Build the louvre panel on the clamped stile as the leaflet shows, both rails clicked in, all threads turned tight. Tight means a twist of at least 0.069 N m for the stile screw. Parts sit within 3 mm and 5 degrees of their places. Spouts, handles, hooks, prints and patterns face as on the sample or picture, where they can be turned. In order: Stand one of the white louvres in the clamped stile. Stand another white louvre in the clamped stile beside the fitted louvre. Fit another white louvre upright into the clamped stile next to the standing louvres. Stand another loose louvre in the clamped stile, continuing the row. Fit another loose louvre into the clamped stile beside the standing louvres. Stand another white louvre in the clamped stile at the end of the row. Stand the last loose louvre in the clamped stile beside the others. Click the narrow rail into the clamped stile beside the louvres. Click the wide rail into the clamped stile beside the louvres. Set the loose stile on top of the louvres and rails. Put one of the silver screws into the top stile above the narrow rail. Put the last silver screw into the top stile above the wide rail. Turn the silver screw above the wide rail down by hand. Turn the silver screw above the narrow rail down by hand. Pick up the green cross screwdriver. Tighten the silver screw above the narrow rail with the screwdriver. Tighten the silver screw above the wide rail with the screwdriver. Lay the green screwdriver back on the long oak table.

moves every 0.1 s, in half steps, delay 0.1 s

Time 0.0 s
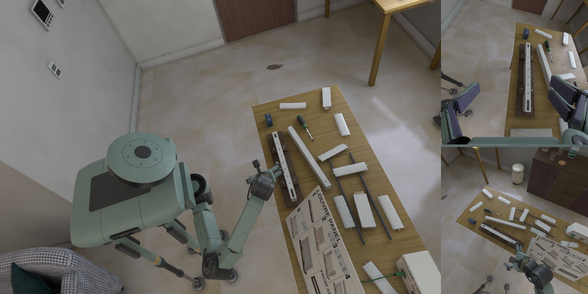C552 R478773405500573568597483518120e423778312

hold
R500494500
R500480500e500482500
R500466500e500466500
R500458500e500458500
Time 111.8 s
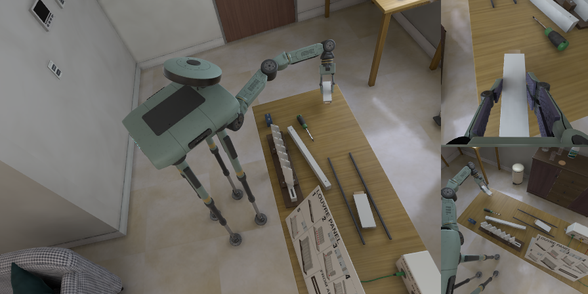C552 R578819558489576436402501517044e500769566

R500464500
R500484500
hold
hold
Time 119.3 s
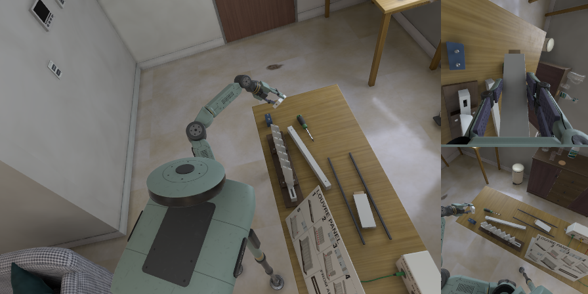C552 R504793528565576506572437529044e403752458

R472508479464458493500e456508484
R471510474464458493500
R472510469465458492500e451498475
R471512461464460490500e447504473
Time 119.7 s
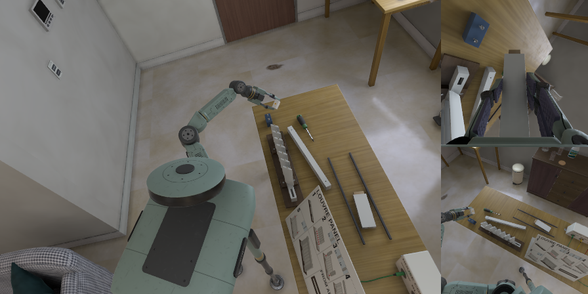C552 R498795523567574507553446566044e394753454

R472514456462462492500e448500467
R471516449461460490500e447504466
R474516439461460490500e445500460
R479518432461462490500e446500459
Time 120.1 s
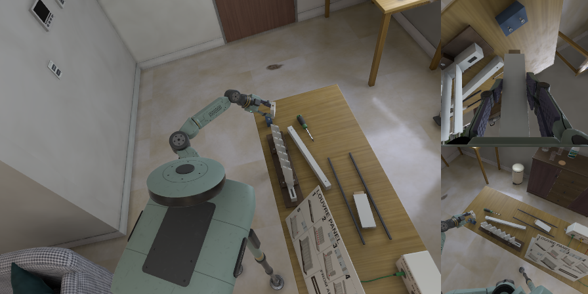C552 R492798513570571508524466591044e382753447

R488522430463466489500e454504462
R496524434464470488500e462500466
R505518455474478490500e481496479
R508512478482486494500
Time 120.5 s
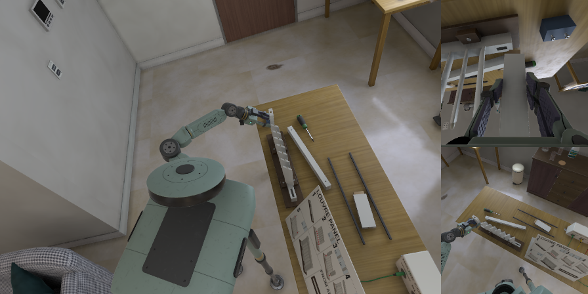C552 R489803498574567508496492600044e372753438

R507508492
hold
R500500500500500500500
hold
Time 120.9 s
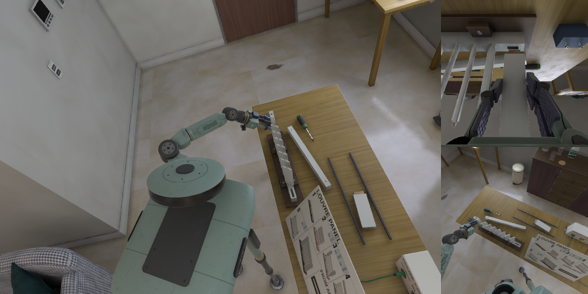C552 R490805495575566508490500599044e371752438

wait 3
R502502499
R502504496
R502508496500498500500
R499508496
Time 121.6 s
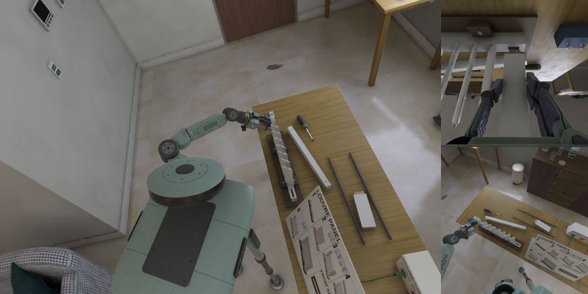C552 R490805495575566508489500599044e371752438

R499510496
R500510497
R502510499
R500510500
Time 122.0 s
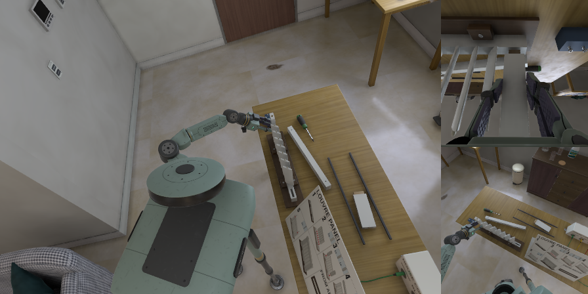C552 R490807494575566509489500599044e371752438

R500512500
R500510500
R500510500
R500510500
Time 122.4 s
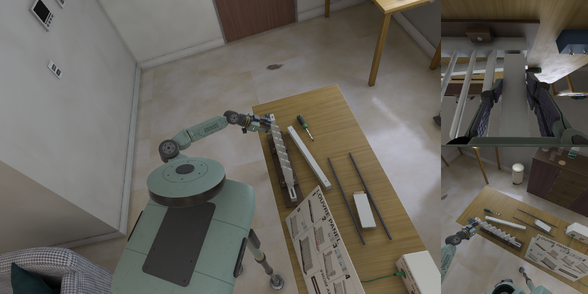C552 R490810494575566509489500599044e371753438

hold
R500502500
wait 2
R500506500
R500510500
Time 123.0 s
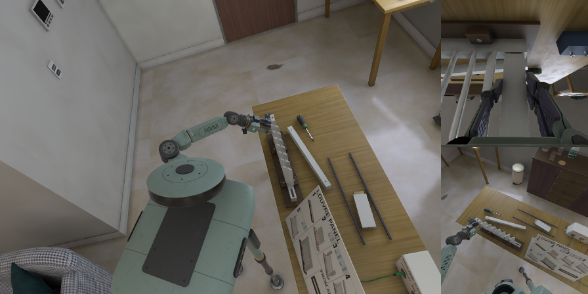C552 R490811494575566509489500599044e371754438

R500516500
R500520500
R501524502500500503500
R501526502
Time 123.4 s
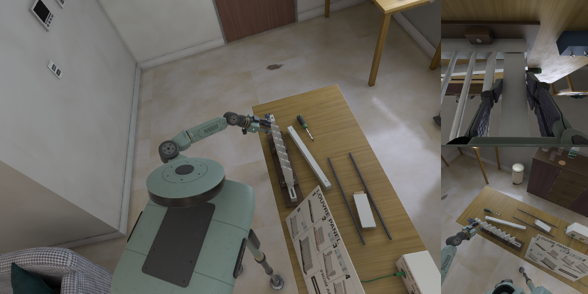C552 R490811494576565509489500599044e371755438

hold
hold
hold
R503518500
R503510500
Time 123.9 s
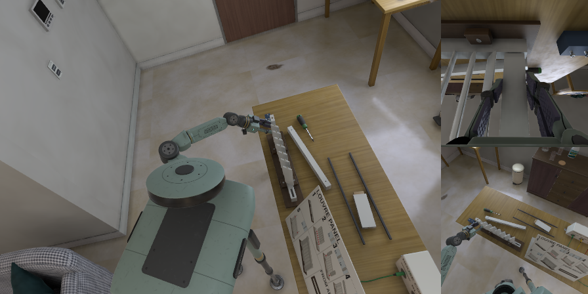C552 R490811494576564509488500599044e370755438

R500502500
R500496500
R500494500
hold
